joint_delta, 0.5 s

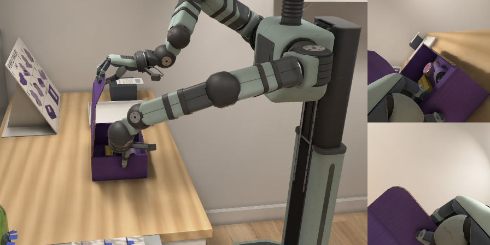R joints 125 -5 51 92 59 45 10, 637 12 1083, 66 -1 -75, 75 -1 66, 0, tips 13 34 104, 16 43 105, 4 44 105, -11 45 102. L joints 88 23 60 51 22 -54 -122, 583 102 858, -1 -21 -98, 3 98 -21, 4, tips 12 -26 104, 17 -43 104, 1 -43 105, -11 -44 102. Torso joints 743. Base. Camera 691 1383 1530, -20 -90 -39, -98 20 3

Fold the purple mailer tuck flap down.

R465482458447448536478500t503524488i501485494m500493496r501496498 L497497500493499498501496t504480492i499508497m503510494r501503499
